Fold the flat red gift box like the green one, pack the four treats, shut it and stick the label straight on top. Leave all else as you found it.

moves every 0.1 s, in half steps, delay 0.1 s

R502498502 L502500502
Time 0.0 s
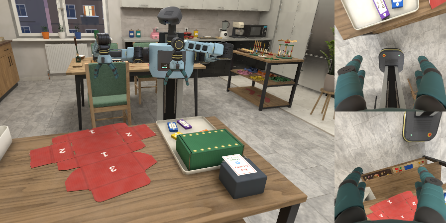C523 R410595594500600500600500498112t519434631i519566631m481566631r481434631e386573659 L519597572500600500400500501112t519566631i519434631m481434631r481566631e591554593

R502504502 L502504502
R502518502e500518498 L502518502e498518500
R502532502e500534498 L502532502e500534500
R502536502e500540498 L502538502e500542500
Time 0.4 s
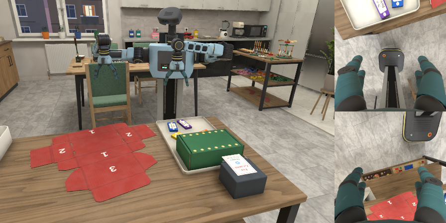C523 R410597594500600500600500498112t519434631i519566631m481566631r481434631e386574659 L519599572500600500400500501112t519566631i519434631m481434631r481566631e591555593

R502526500e500530498 L502528500e498532500
hold
hold
hold
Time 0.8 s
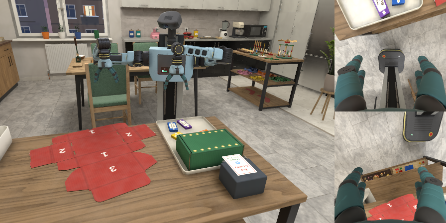C523 R410601594500600500600500498112t519434631i519566631m481566631r481434631e386580659 L519604572500600500400500501112t519566631i519434631m481434631r481566631e591561593

Rt500504500i500496500m500496500r500504500 L473494535519502523500t500495500i500505500m500505500r500495500
Rt500512500i500488500m500488500r500512500 L442486565540502544500t500488500i500512500m500512500r500488500
L424470582554500560500t500488500i500512500m500512500r500488500
Rt500511500i500489500m500489500r500511500 L420452582558496565500t500489500i500511500m500511500r500489500
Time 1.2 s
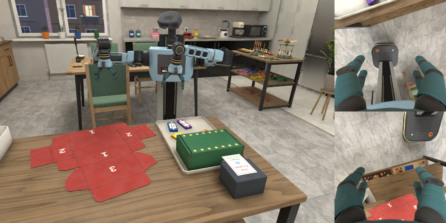C523 R410601594500600500600500498101t519442632i519559632m481559632r481441632e386580659 L512602579485598514401485501101t519558631i519441631m481441631r481559631e592563592

Rt500511499i500490499m500490499r500510499 L421432572559490567500t500489500i500511500m500511500r500489500
Rt500511500i500489500m500489500r500511500 L425414560559486567500t500489500i500511500m500511500r500489500
Rt500511500i500489500m500489500r500511500 L431398543559480567500t500489500i500511500m500511500r500489500
Rt500512500i500488500m500488500r500512500 L438388526560474565500t500489500i500511500m500511500r500489500
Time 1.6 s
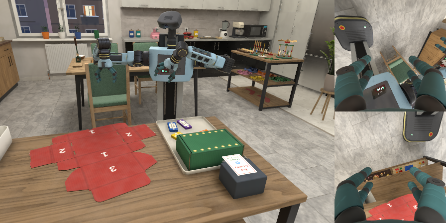C523 R410601594500600500600500498072t519457631i519545631m481545631r481455631e386580659 L495587593444570545418447480072t519543631i519455631m481455631r481545631e594575591

Rt500512500i500489500m500489500r500511500 L447378503560466563500t500489500i500511500m500511500r500489500
Rt500512500i500489500m500489500r500511500 L456374484560462561500t500489500i500511500m500511500r500489500
Rt500512500i500488500m500488500r500512500 L467372459561456557500t500488500i500512500m500512500r500488500
Rt500512500i500488500m500488500r500512500 L478376440563452553500t500488500i500512500m500512500r500488500
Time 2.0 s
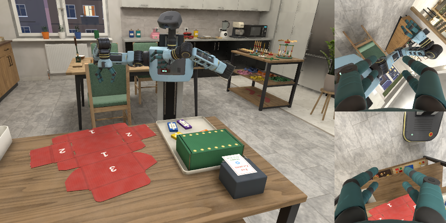C523 R410601594500600500600500498045t519471631i519533631m481533631r481467631e386580659 L486565591416527547448436444046t519530631i519467632m481467632r481533632e595584592

Rt500505500i500488500m500488500r500512500 L492384416564448549500t500494500i500512500m500512500r500488500
Rt500504500i500494500m500494500r500506500 L502398399565444543500t500495500i500506500m500506500r500494500
Ri500498499m500498499r500502499 L513420381561440537500t500498499i500503499m500503499r500497499
Rt500509498i500490497m500490497r500510497 L519444367557434528500t500491498i500510497m500510497r500490497
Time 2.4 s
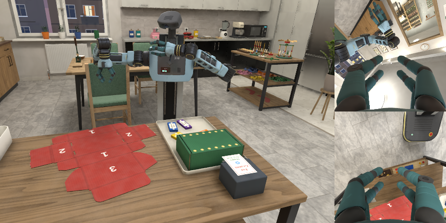C523 R410601594500600500600500498029t519478631i519523631m481523631r481477631e386580659 L484547576403494524482452414029t519522631i519477632m481477632r481523632e597587593

Rt500501500i500498500m500498500r500502500 L522474360544428516500t500499500i500502500m500502500r500498500
Rt500506498i500490497m500490497r500510497 L524500356532424504500
Rt500497501i500502501m500502501r500498501 L534516359523420495500
L549524365519420491500
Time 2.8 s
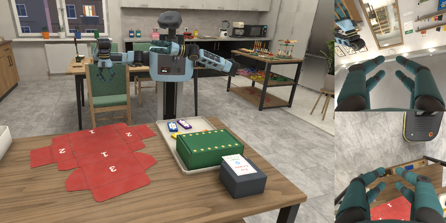C523 R410601594500600500600500498017t519483630i519516629m481516629r481484629e386580659 L487544548404486474529476407024t519520631i519480631m481480631r481520631e605572596

L573528371519418491500e492286570
L594534374521418491500e463310576
L609550388534424491500e445344573
L614566407547432493500e436374568
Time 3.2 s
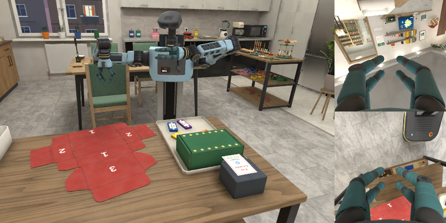C523 R410601594500600500600500498024t519480631i519520631m481520631r481480631e386580659 L497550528422495438562484423025t519521631i519480631m481480631r481521631e604547604

L612586435561440494500
L605598460569448498500
L589590484563458497500e442442542
L573578500555468498500e468470524
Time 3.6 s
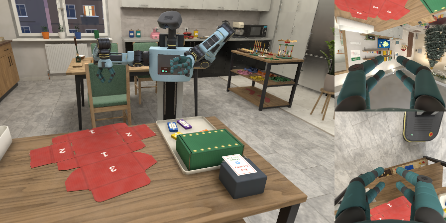C523 R410601594500600500600500498024t519480631i519520631m481520631r481480631e386580659 L516567516447524419584506446025t519521631i519480631m481479631r481521631e594529614

L557570508547476496500e491490509
R504498503 L550570515547480496500e502500500
L549572527549482497500e523514493
L545576539553484495500e549536481
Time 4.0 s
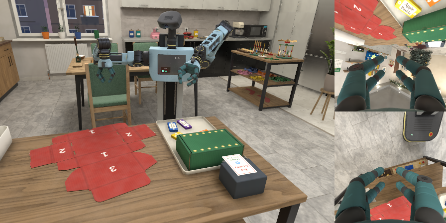C523 R411601594500600500600500498024t519480631i519520631m481520631r481480631e386580659 L528581517461551423592519465025t519521631i519480631m481479631r481521631e593526617

L547584557559486494500e573564470
L550590576570488492500e586584466
L555590595578490491500e579590469
L553580612582494491500e561574480
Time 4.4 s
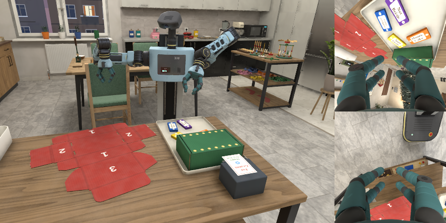C523 R410601594500600500600500498024t519480631i519520631m481520631r481480631e386580659 L535595527468575442595524480025t519521631i519480631m481479631r481521631e603534613

L542560605572498494500e538548491
L525534570545500496500
hold
hold
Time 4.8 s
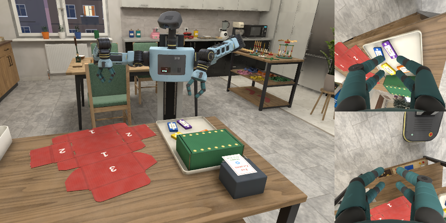C523 R411601594500600500600500498024t519480631i519520631m481520631r481480631e386580659 L541605544472592473596527491025t519521631i519480631m481479631r481521631e612544611

hold
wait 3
L504498503
hold
hold
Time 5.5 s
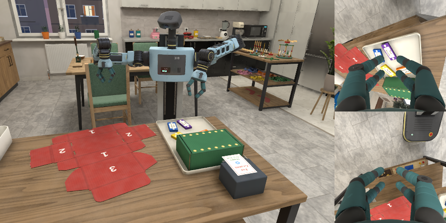C523 R410601594500600500600500498024t519480631i519520631m481520631r481480631e386580659 L542606544472593474596526491025t519521631i519480631m481479631r481521631e611544611

L504500503
hold
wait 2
R504500501498500498500
R510504499497496494500
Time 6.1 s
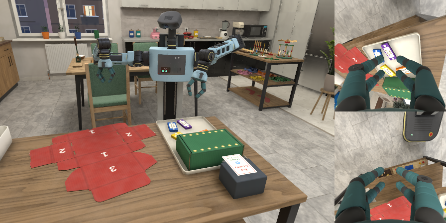C523 R411601594500600500600500498024t519480631i519520631m481520631r481480631e386580659 L542606544472593474596526491025t519521631i519480631m481479631r481521631e612544611

R523508495496492485500
R536512491494488473500
R552514487491484462500
R567512483485480449500e501526510 Le498500498
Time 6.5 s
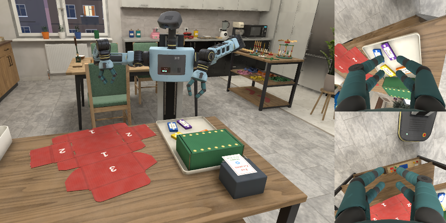C523 R415603593511599498599489504024t519480631i519520631m481520631r481480631e386580659 L542606544472593474596526491025t519521631i519480631m481479631r481521631e612544611

R582506477480478439500e503536508
R597494469474478428500e505546507
R608478463467480417500e507550507
R615456456463484406500e507552505
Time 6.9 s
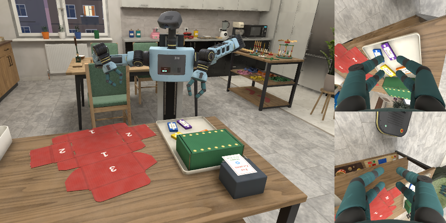C523 R430604588547588490587455520024t519480631i519520631m481520631r481480631e387586661 L542606544472593474596526491025t519521631i519480631m481479631r481521631e612544611

R614432449458490397500e510558499
R607406440457498389500e516568490
R592384432458506383500e521576477
R572372421462516380500e525578467
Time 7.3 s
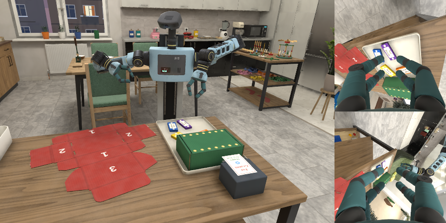C523 R453588576592531477539418542024t519480631i519520631m481520631r481480631e389598659 L542606544472593474596526491025t519521631i519480631m481479631r481521631e612544611

R547372410472526381500e531578454
R531384395488532385500e537574440
R527410381507536394500e542568427
R538448370527536407500e546556416
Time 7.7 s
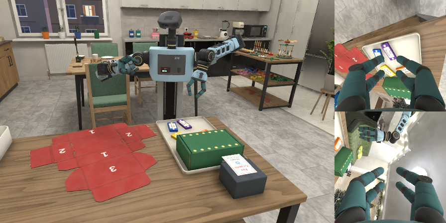C523 R460567561588470464492414550024t519480631i519520631m481520631r481480631e393607653 L542606544472593474596526491025t519521631i519480631m481479631r481521631e612544611

R565492364548530428500e549544406
R607536372565520453500e553528398
R654574392575510480500e555512393
R694610424581500509500e556492391
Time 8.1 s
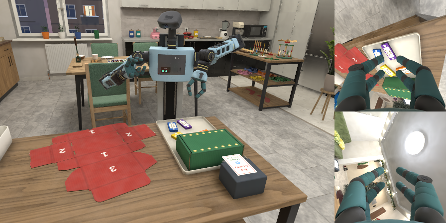C523 R472566537563452439461412529024t519480631i519520631m481520631r481480631e401615637 L542606544472593474596526491025t519521631i519480631m481479631r481521631e612544611

R711634463579492541500e552468390
R694652497569484572500e543440395
R641646518551480598500e527414407
R570626522533478614500e513396423
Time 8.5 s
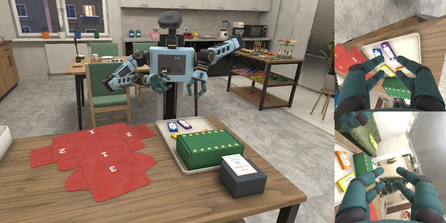C523 R506590529571499430485402486024t519480631i519520631m481520631r481480631e411613618 L542606544472593474596526491025t519521631i519480631m481479631r481521631e612544611

R503596521520474620500e504388440
R457564520512470617500e500390458
R430536523509464606500e498396471
R419514529509460594500e496406483
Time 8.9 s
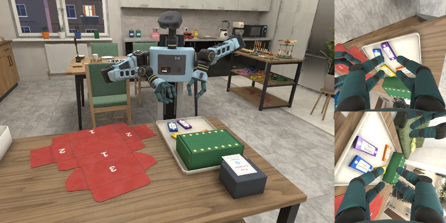C523 R506609532559559445560422480024t519480631i519520631m481520631r481480631e412591606 L542606544472592474596526491025t519521631i519480631m481479631r481521631e612544611

R416500535513458581500e495414491
R420490537515460569500e499426496 Le498506498
R430482539514464557500e500434500
R440478536514468544500e502448500
